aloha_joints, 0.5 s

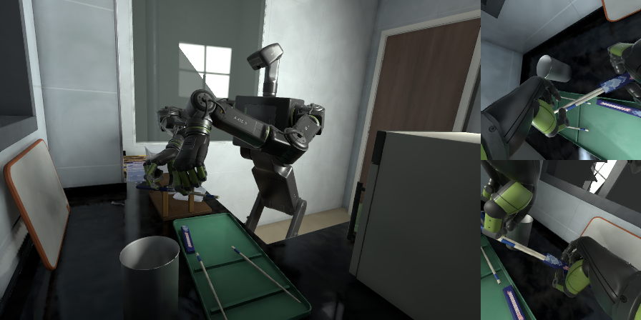R joints 81 21 -92 88 27 -55 93, 632 18 961, 31 30 -90, 95 -3 31, 8, tips 17 31 107, 18 63 108, 6 45 62, -11 42 56, -22 41 51. L joints 73 11 -50 64 28 -104 38, 623 148 994, -25 19 -95, -95 -22 20, 7, tips 18 -31 106, 18 -63 108, 6 -44 73, -10 -40 64, -21 -39 58. Torso joints 421. Base. Camera 1029 553 1214, -80 -55 -23, -58 81 7
[1.282, 0.192, -0.876, 1.114, 0.494, -1.821, 0.663, 0.07, 0.018, -0.031, 0.106, 0.018, -0.063, 0.108, 0.006, -0.044, 0.073, -0.010, -0.040, 0.064, -0.021, -0.039, 0.058, 1.412, 0.364, -1.599, 1.530, 0.479, -0.964, 1.618, 0.09, 0.017, 0.031, 0.107, 0.018, 0.063, 0.108, 0.006, 0.045, 0.062, -0.011, 0.042, 0.056, -0.022, 0.041, 0.051, 0.421, 0.000, 0.000, 0.000]

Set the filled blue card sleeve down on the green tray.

[1.332, 0.196, -0.887, 1.083, 0.526, -1.826, 0.646, 0.07, 0.018, -0.030, 0.106, 0.018, -0.063, 0.108, 0.006, -0.044, 0.073, -0.010, -0.040, 0.066, -0.021, -0.039, 0.059, 1.411, 0.364, -1.599, 1.530, 0.478, -0.964, 1.619, 0.00, 0.017, 0.036, 0.104, 0.019, 0.055, 0.104, 0.006, 0.044, 0.063, -0.010, 0.042, 0.056, -0.022, 0.041, 0.051, 0.421, 0.000, 0.000, 0.000]
